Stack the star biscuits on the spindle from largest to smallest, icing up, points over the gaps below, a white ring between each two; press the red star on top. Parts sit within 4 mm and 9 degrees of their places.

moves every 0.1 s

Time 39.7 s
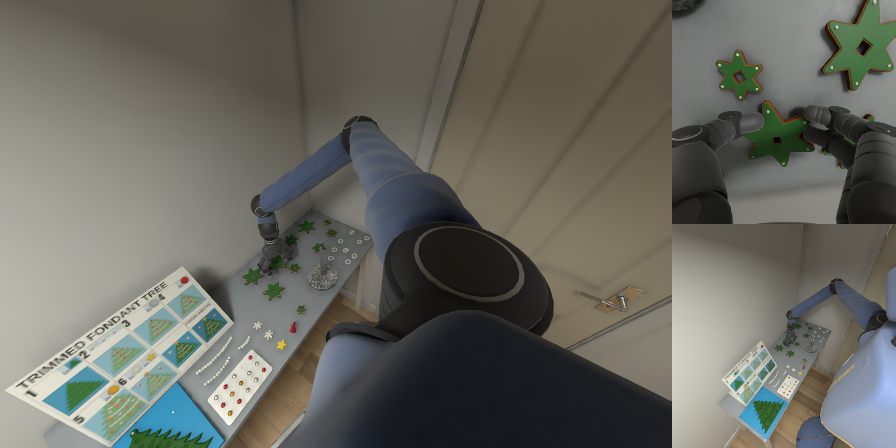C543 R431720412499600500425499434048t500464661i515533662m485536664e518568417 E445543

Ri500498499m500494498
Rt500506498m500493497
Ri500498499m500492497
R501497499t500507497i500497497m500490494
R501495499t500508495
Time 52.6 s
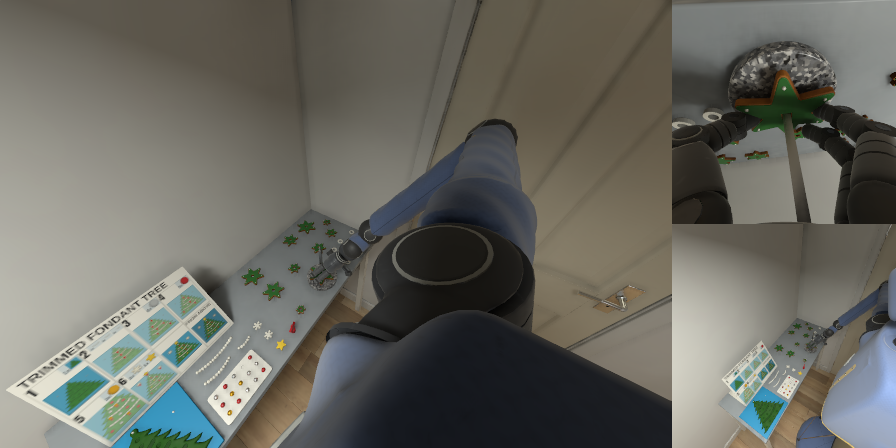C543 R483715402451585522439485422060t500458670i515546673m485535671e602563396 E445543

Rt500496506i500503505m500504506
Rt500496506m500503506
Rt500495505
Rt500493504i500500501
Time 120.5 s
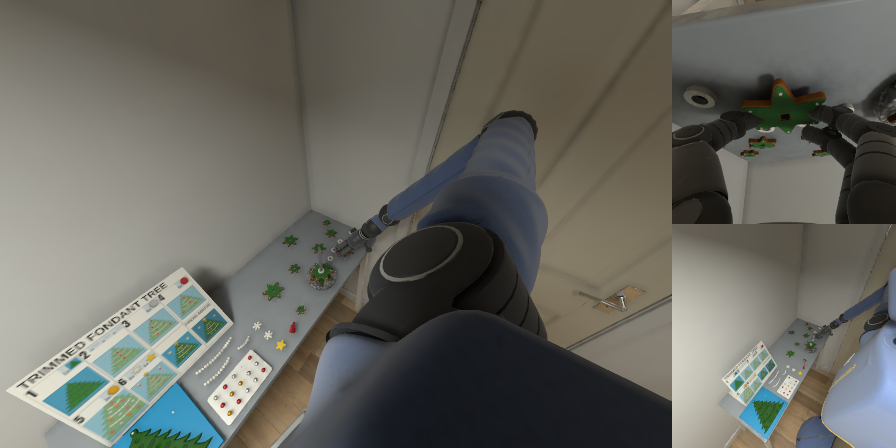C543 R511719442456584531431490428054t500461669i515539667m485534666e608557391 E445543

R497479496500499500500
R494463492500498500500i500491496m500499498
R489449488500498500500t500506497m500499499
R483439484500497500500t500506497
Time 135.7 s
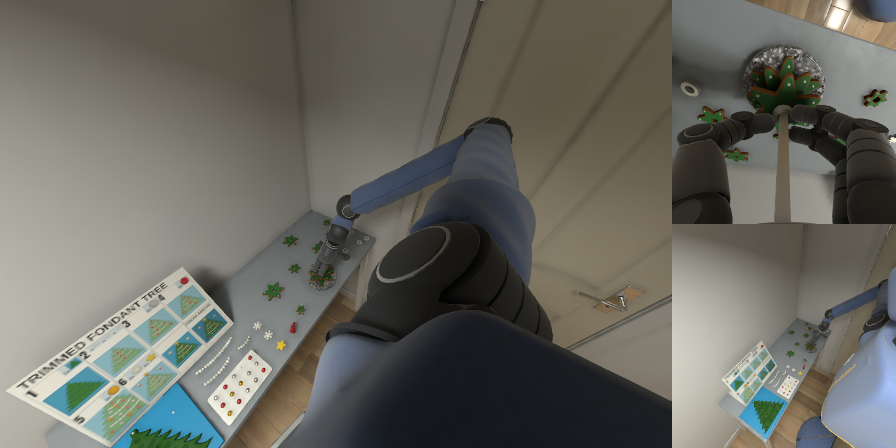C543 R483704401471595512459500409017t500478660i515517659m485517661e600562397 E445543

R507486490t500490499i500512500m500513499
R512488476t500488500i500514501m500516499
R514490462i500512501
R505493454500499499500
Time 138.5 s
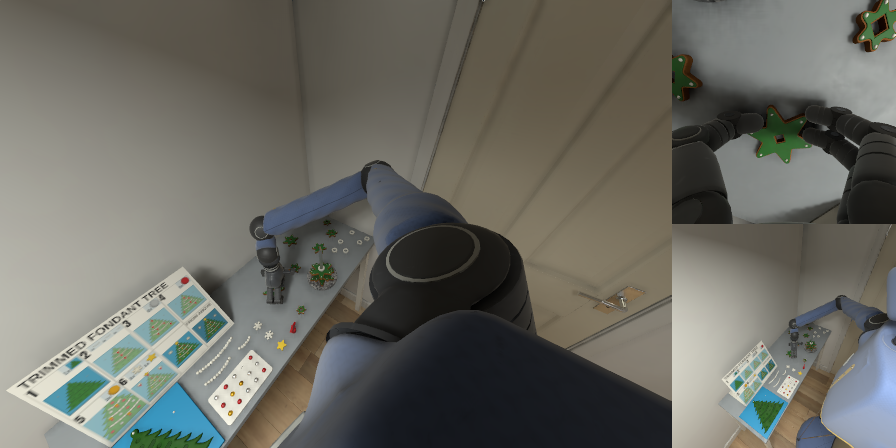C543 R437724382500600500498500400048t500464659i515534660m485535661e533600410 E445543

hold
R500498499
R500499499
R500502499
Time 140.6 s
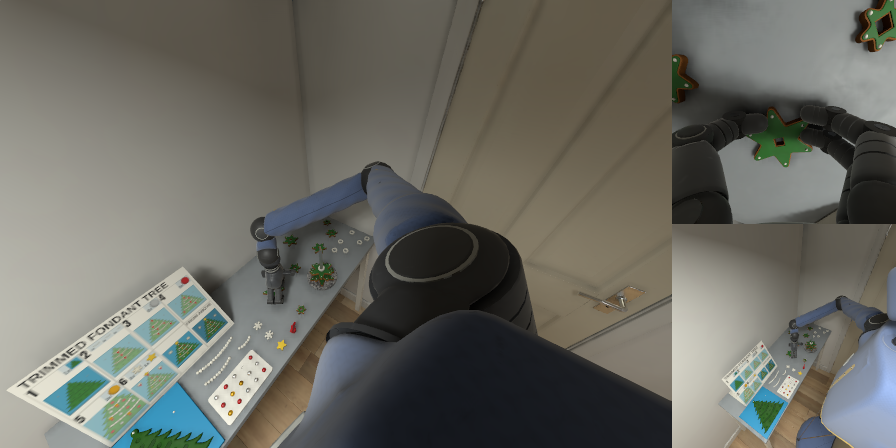C543 R438726382500600500498500400038t500470658i515528659m485531660e533601410 E445543

R500496499
R500495498
R500494498
R500492499
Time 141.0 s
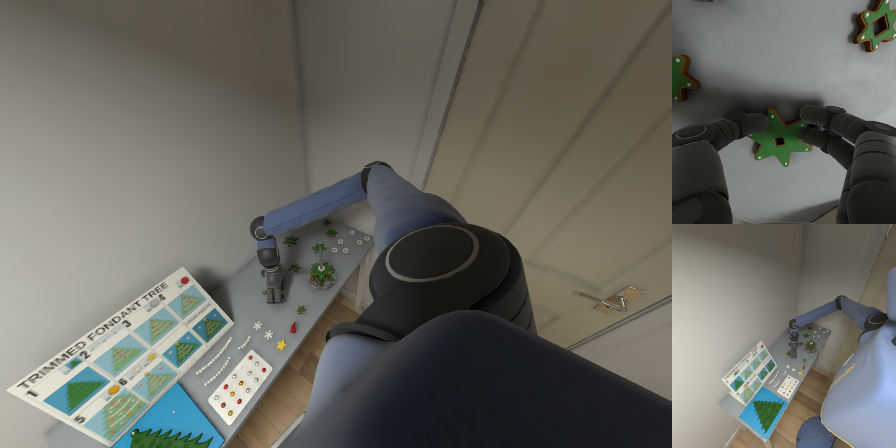C543 R437725381500600500498500400038t500470658i515528659m485532660e534600410 E445543

R502489503
R506485508
R512481520500499500500
R518478532500498501500
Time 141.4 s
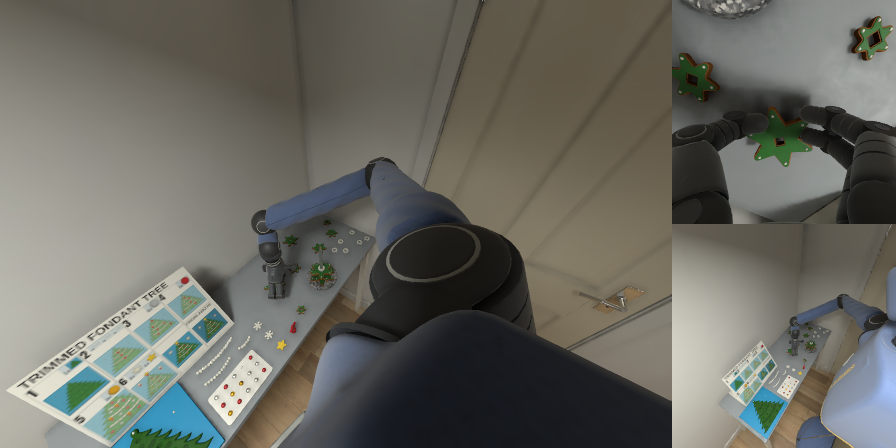C543 R440719386500600500499500400037t500470658i515527659m485532660e538597411 E445543

R523478540500498501500
R526479543500498501500t500507497i500497500m500491497
R527481544500498501500e533478500
R528483544500497501500e531479499
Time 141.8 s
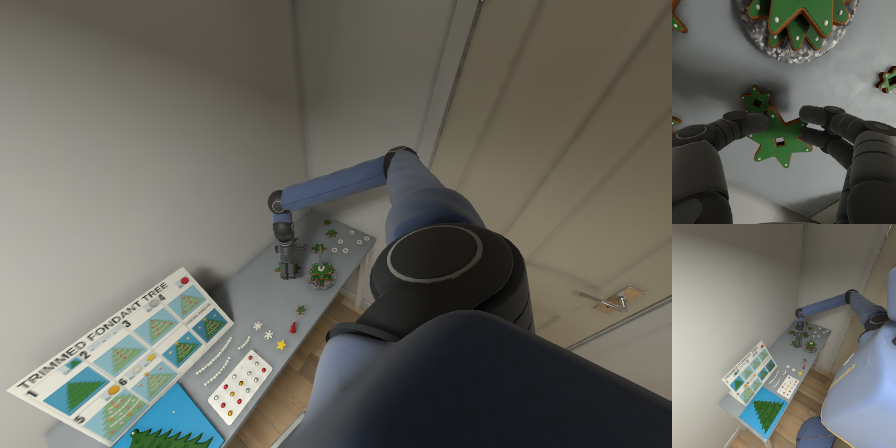C543 R450711404498600500502500400037t500470658i515526659m485532661e552587411 E445543

R531485544501497500500e531480498
R534487543501497501500e532482496
R537490539500497501500t500507497i500501501m500490496e534484494
R542494536500497501500e533485493
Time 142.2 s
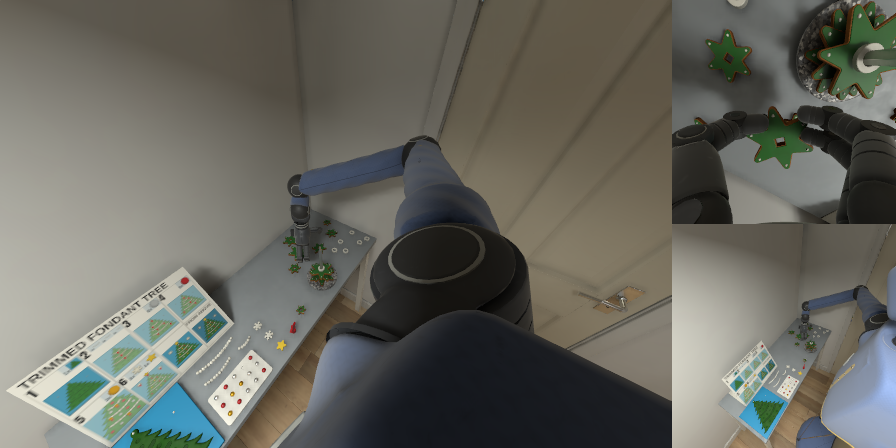C543 R465706423497600499506500400035t500470658i515524659m485532661e566579410 E445543

R547500528501497501500
R549506520501497502500
R552510511501497501500
R553513506500498501500
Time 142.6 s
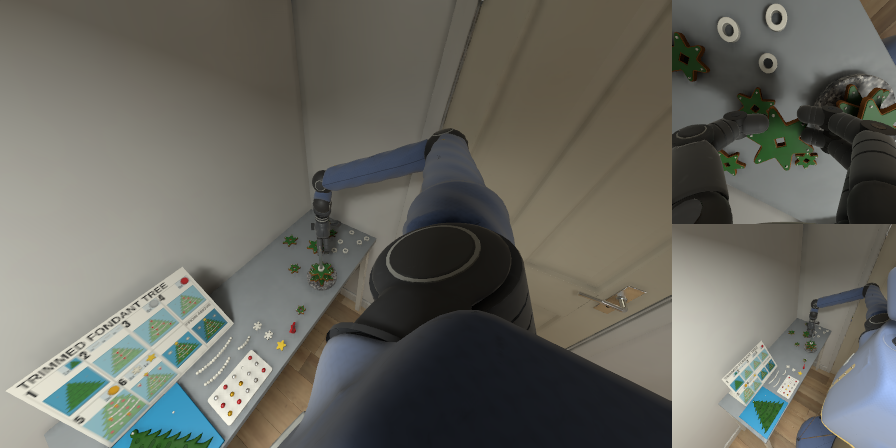C543 R486709432496600500511500401035t500471658i515524659m485533661e581573405 E445543

R550513502500498501500
R546513502501498501500
R534509500
R522505499
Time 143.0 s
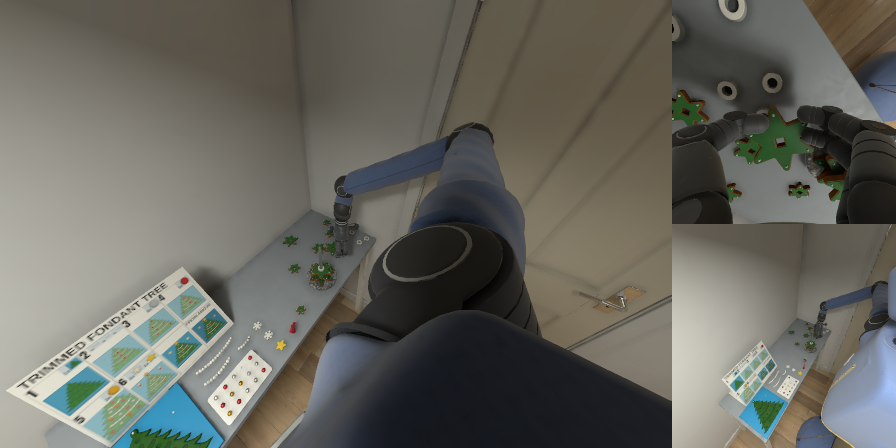C543 R504714434495600500514501401035t500471658i515524659m485533661e592567400 E445543

R510501499
hold
hold
hold
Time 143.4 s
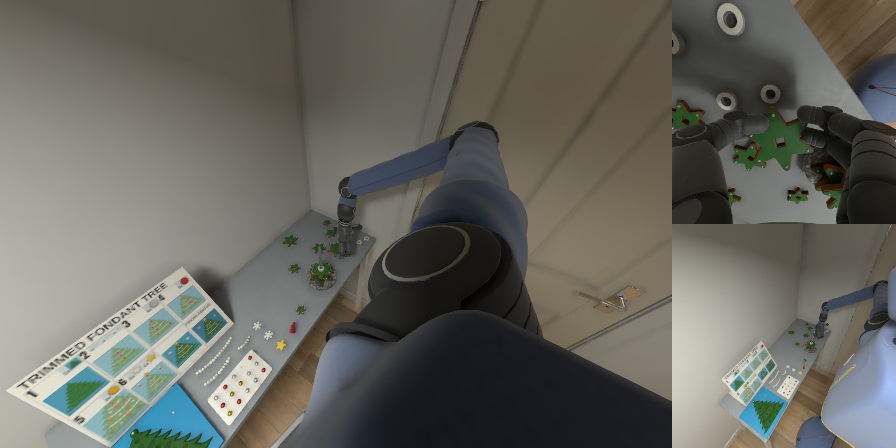C543 R507715434495600500514501401035t500471658i515524659m485533661e594566400 E445543

hold
Ri500503502m500489495
hold
R500498498499500500500
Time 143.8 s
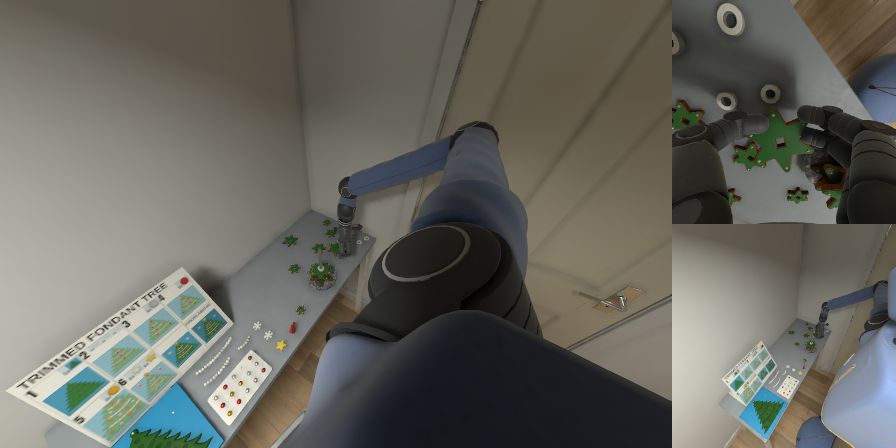C543 R507715434495600500514501401036t500471658i515525659m485533661e594566400 E445543

hold
hold
R500498499
R501499499
R504501501501500498500
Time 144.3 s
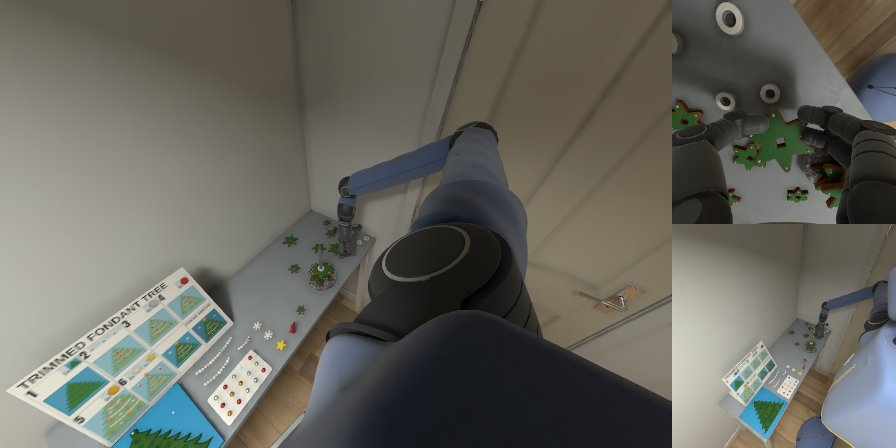C543 R507715434495600499514500401036t500471658i515525659m485533661e594567400 E445543

R510503505500499495500
R518506510500498490500
R524509514500498486500
R522511512500498486500
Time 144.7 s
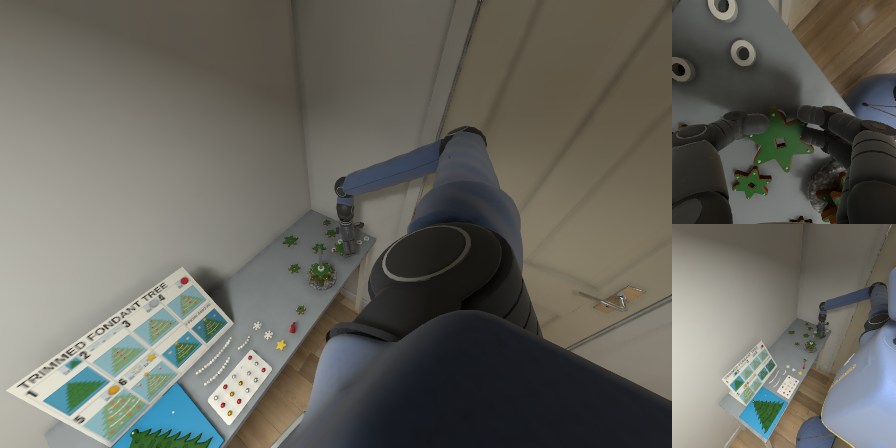C543 R516719439510599499516497401036t500471658i515525659m485533661e589570402 E445543

R516510509501498490500
R508509503501499494500
R504506500
R501503498
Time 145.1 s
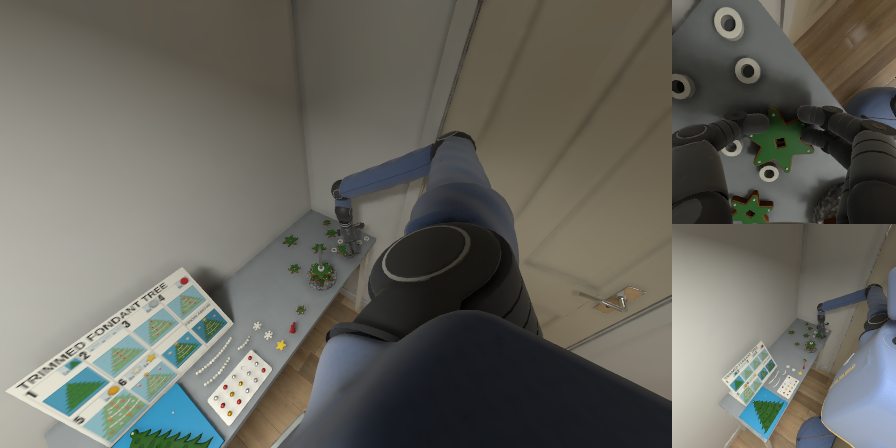C543 R519723440517598499517496401036t500471658i515525659m485533661e584574403 E445543

hold
hold
hold
R500497498t500503499i500501501m500494498
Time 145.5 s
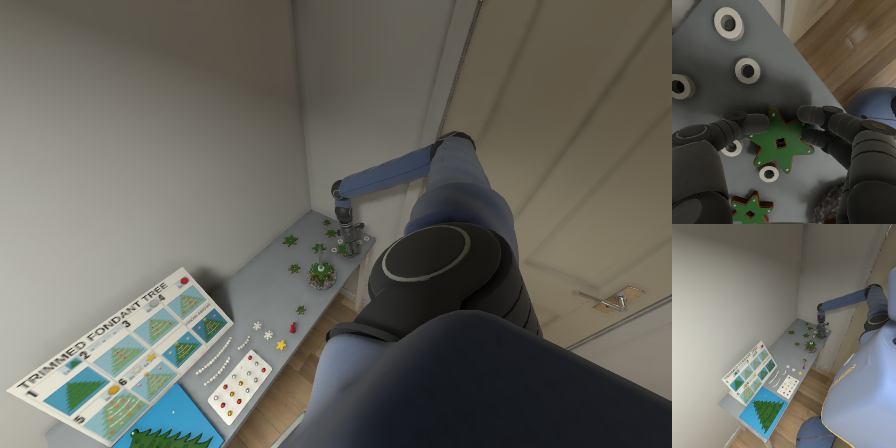C543 R519723440517598500517497401036t500471658i515525659m485533661e584575404 E445543

R500494497t500500501i500499500m500499500
R500488497t500498500i500502500m500501500
R500484497t500497500i500504500m500503501
R499486498499504503500t500495499i500508500m500505504
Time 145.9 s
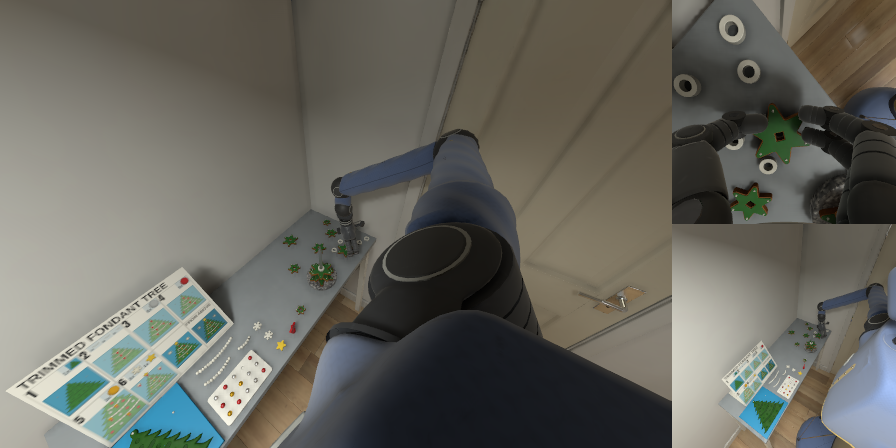C543 R519719440517599499516497401040t500469658i515527659m485534661e586573403 E445543

R499491500498510507500t500495500i500508500m500502500
R498495501498517513500m500499498
R496496500498523517500i500503501
R495495501499526521500
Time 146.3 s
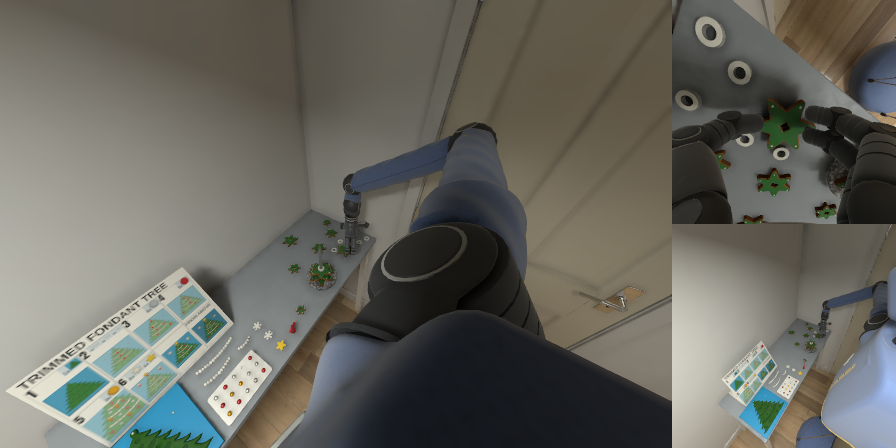C543 R517717440497600495490495401047t500464658i515534660m485534660e593567400 E445543

R494495500501528522500
R494495499504529522500
R493495498506529522500
R493495498508528522500
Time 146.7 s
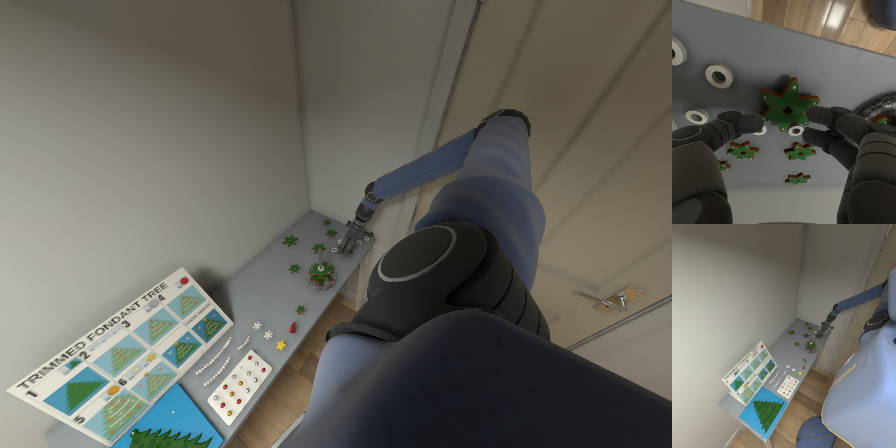C543 R513716441468594509452492412047t500464658i515534660m485534660e605557393 E445543

R493496498510527521500
R495497498509521516500e510497494
R497499498507514511500
R498499499504508506500
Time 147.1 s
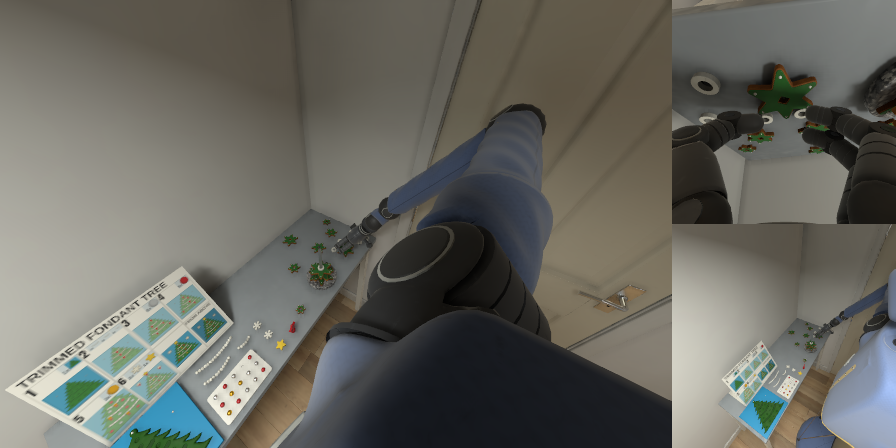C543 R511714442456585530432490427047t500464658i515534660m485534660e609553390 E445543

R500499498
hold
hold
R502504498500499501500t500498503i500505506m500505506
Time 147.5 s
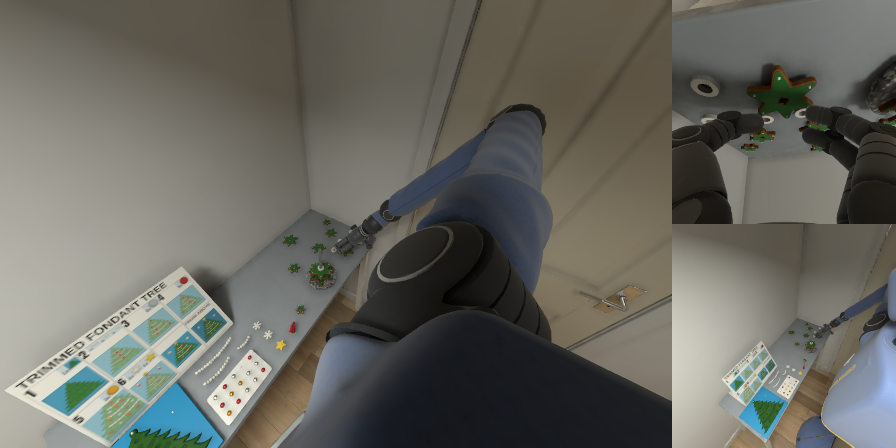C543 R511715442455584531431490428048t500464658i515534660m485534660e610553390 E445543

R504509497500498500500t500495510i500504508m500504508
R503511497500498500500t500493511i500505508m500504508
R501510498i500504506m500504506
R501505499t500495504
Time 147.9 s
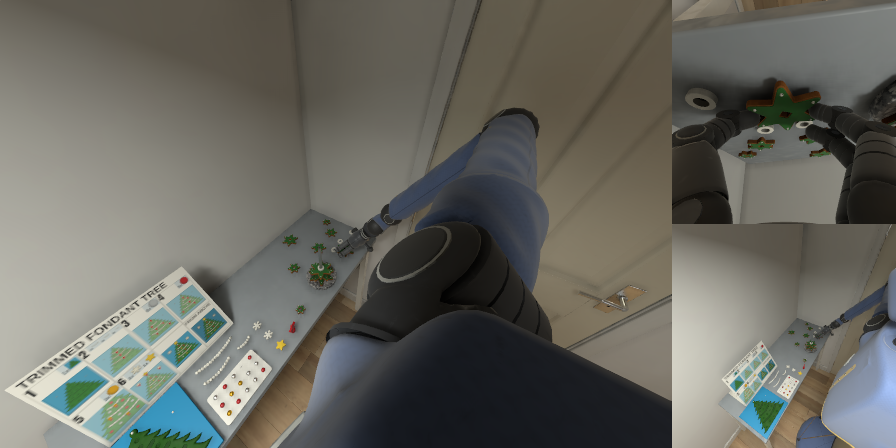C543 R512720441454584530433489427061t500457670i515541670m485541670e608556391 E445543

Rt500499501
Rt500499499
Rt500501498
R500499499
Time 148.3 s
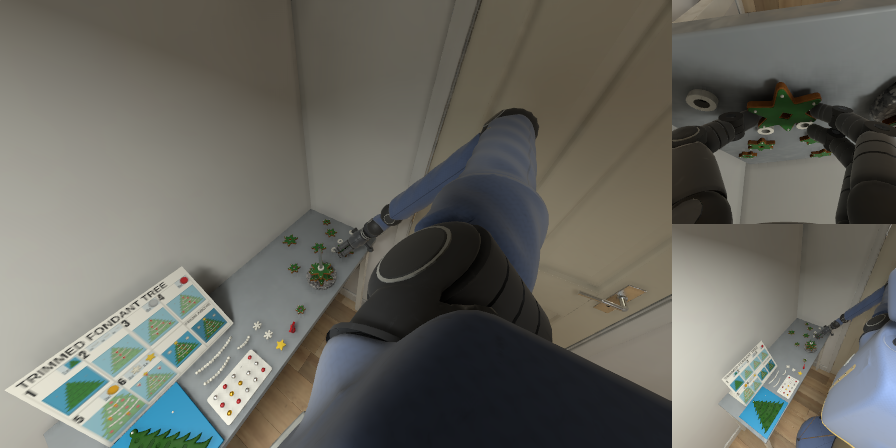C543 R512720441454584530433489427063t500457669i515542671m485542671e608556391 E445543

Rt500501500
R500499499t500500501
R500499499
hold
Rt500499500
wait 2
R498502500t500503495i500495493m500495493
R497505501t500504492
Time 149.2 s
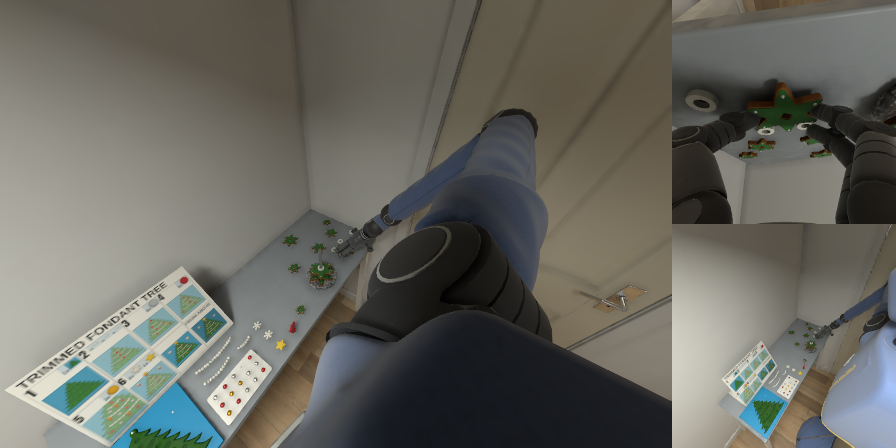C543 R512720442455584530433490427060t500458668i515541670m485541670e607556392 E445543

R497504500t500504493i500495492m500495492
Ri500498497m500496494
R500498499t500498504i500501501m500495496
R500496499t500500506i500498501m500500502
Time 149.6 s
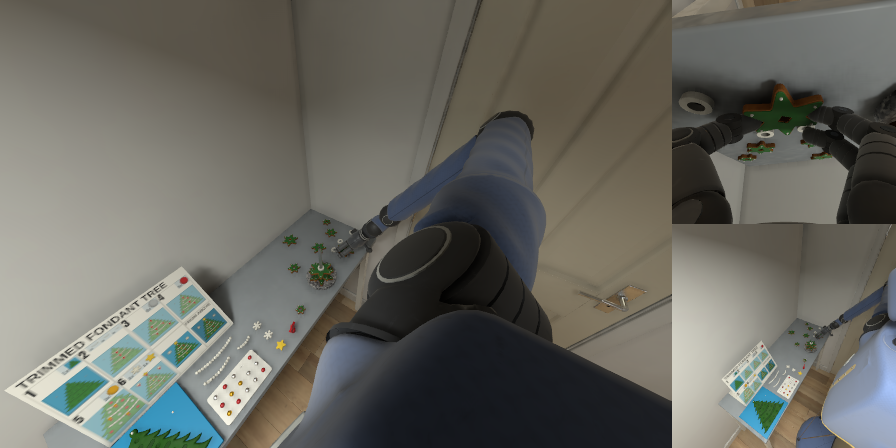C543 R511722442455584530433490427053t500461662i515538664m485534661e607557392 E445543

R500494499t500503504i500495499m500499502
R500493499t500506501i500493498m500498501
R499489499500499500500
R497482498500497500500t500507496i500493496m500496497
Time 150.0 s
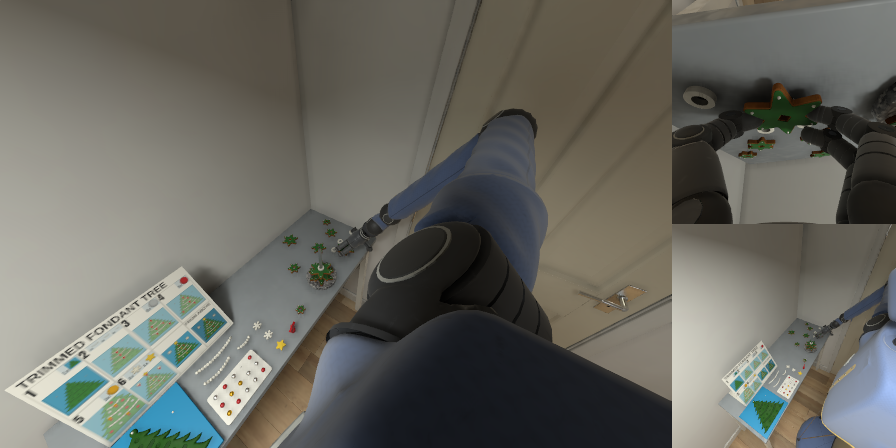C543 R511719442454584529433490426050t500462667i515536664m485532662e608556391 E445543

R492469497500495500500m500497497
R487456496500493500500t500507495i500492495m500496497
R481447493500491500500t500507495
R477442490500489500500t500506496e516482487
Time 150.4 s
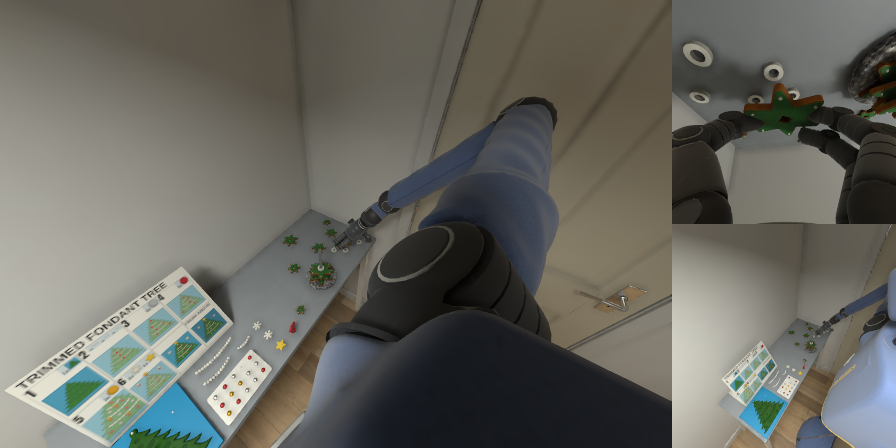C543 R505703440452584525440490420047t500463663i515537662m485529659e613548387 E445543

R474441485500487500500i500491497e515485487
R470439481500486501500e513488488
R470445475500486500500
R468448471500485500500
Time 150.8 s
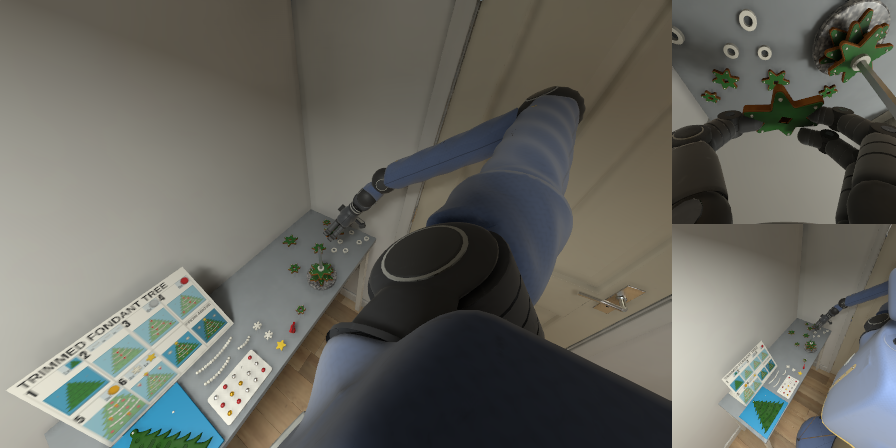C543 R493680433448584516457490410047t500463662i515536661m485528659e618542382 E445543

R468456464499484500500
R468463459499484500500
R471475456499485500500
R476488457499487500500
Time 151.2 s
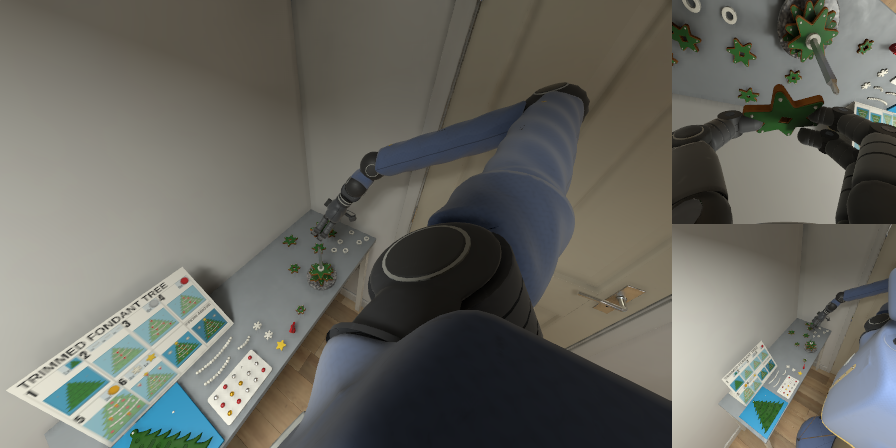C543 R482665419446584506475491404047t500463662i515536661m485528659e618541382 E445543

R485497467499491501500
R492501479500495501500
R497501490500497500500
Ri500492498m500499499
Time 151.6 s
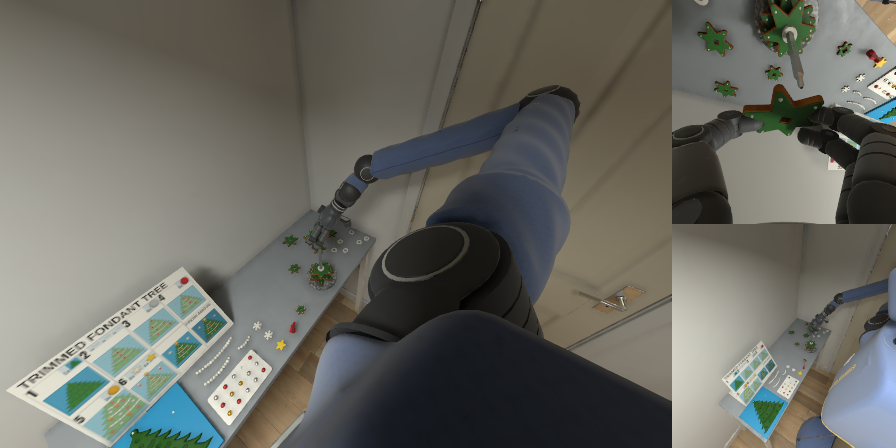C543 R476665407446584499486490401047t500463662i515536661m485528659e617543384 E445543

hold
hold
R504501493499500500500m500501501
R508504488499501499500
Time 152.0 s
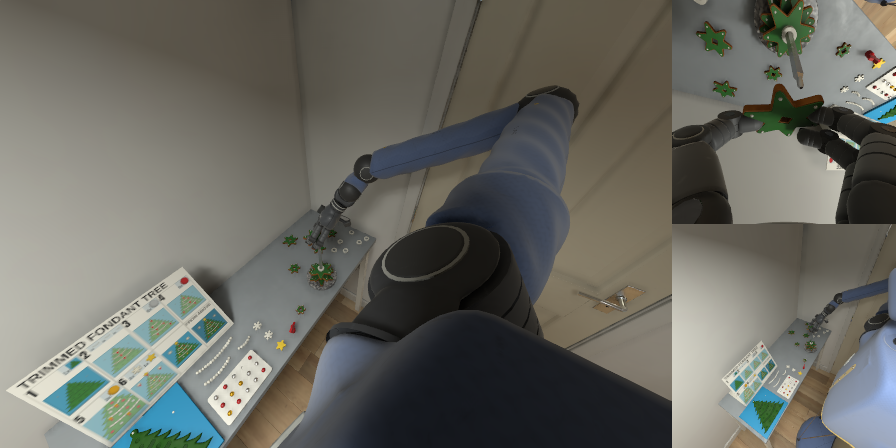C543 R476665407446584499487490401046t500463662i515536661m485527658e617543384 E445543

R511506485499501499500
R511507485499501499500e506500495
R507511490499500499500m500500499e500503500
R502514496e496505504
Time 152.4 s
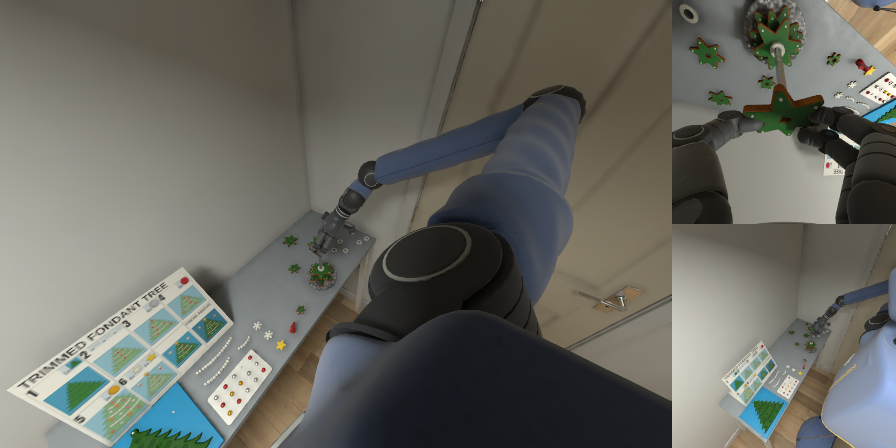C543 R480669402447585498486488402047t500463662i515537661m485528658e618543383 E445543

R501517498
R500516499
R500515498
R500517498
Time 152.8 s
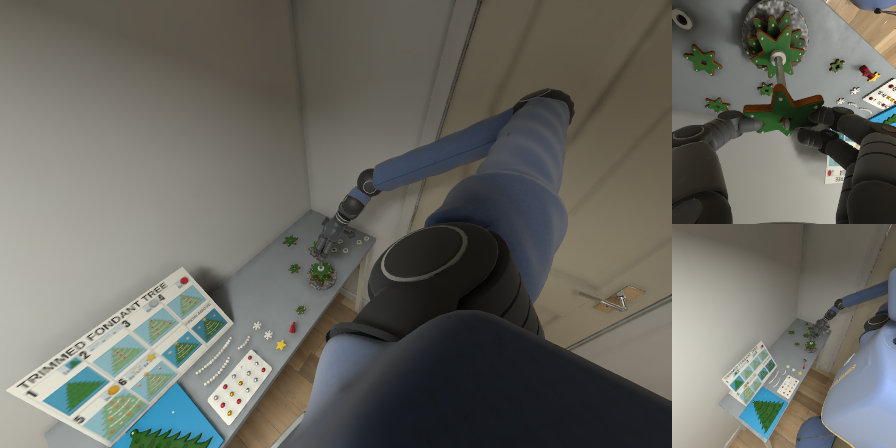C543 R480677401447585497486488402047t500463662i515537661m485528658e615545385 E445543

R500524498
R501531499
R500538498
R501541499
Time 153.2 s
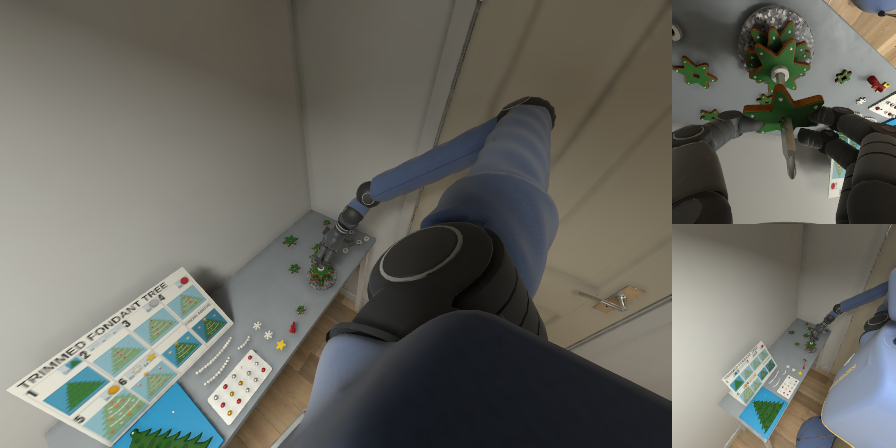C543 R480690402448585497486488402046t500463662i515536661m485528658e611550389 E445543

R500535498
R501526498
R501517498
R501510498
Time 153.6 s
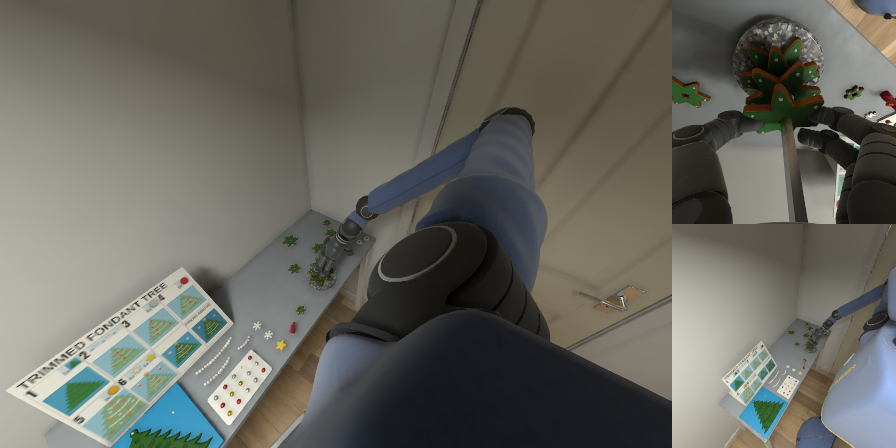C543 R480703401447585497486488402046t500463662i515537661m485528658e606556393 E445543

R500504498
hold
R501499499
hold
Rt500504499i500494499m500500501
Rt500501500i500498500
Rt500499501i500501501m500501500
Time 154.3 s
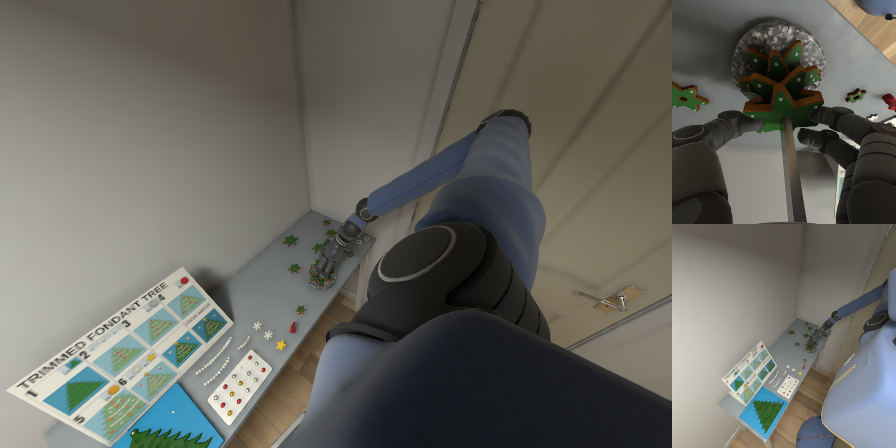C543 R480705401448585497486488402047t500463662i515537662m485528658e606557393 E445543

Rt500499502i500502503m500502499
Rt500497506i500503506m500504500
Rt500496507i500504508m500505503
Rt500492507m500509510
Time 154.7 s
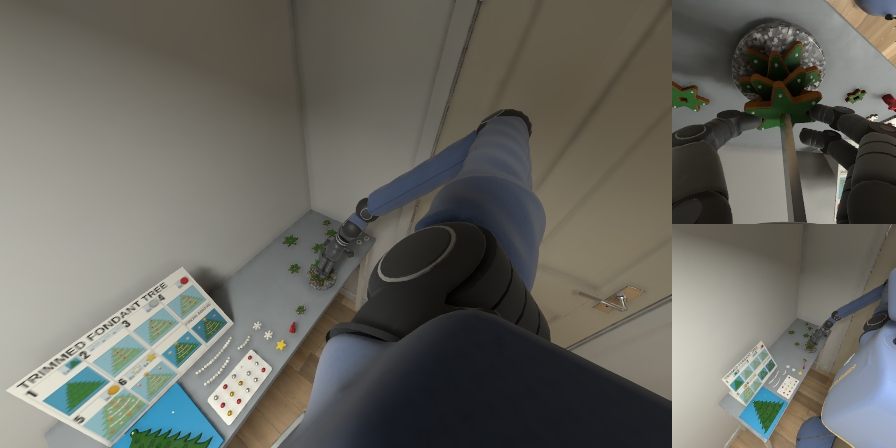C543 R480705401448585497486488402054t500459668i515541668m485531659e605557393 E445543

Rt500498500i500500501
Rt500498498i500498499m500506507
Rt500500496i500498498
Rt500501495
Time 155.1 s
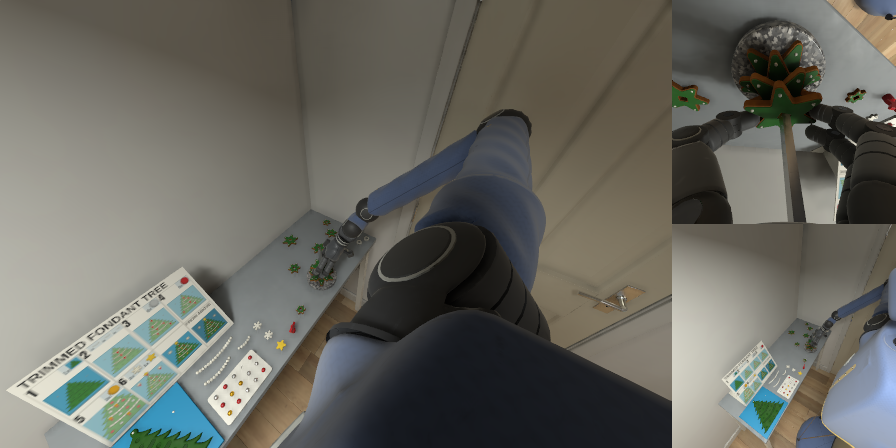C543 R480704401448585497486488402060t500457668i515540669m485540668e605557393 E445543

R500497498t500503494
R500495498t500501498
R500490499t500500502
R500486499t500499504
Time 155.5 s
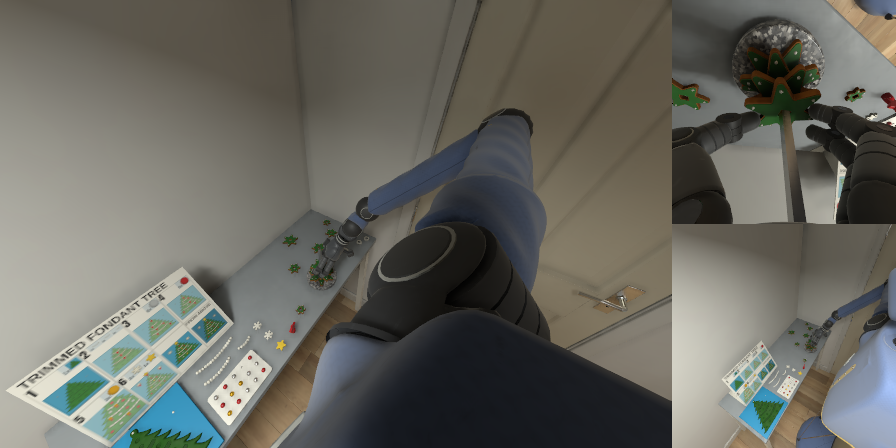C543 R480703401448585497486488402059t500459664i515540668m485540669e606556393 E445543

R500485498
R501486497
R504487497
R511488497
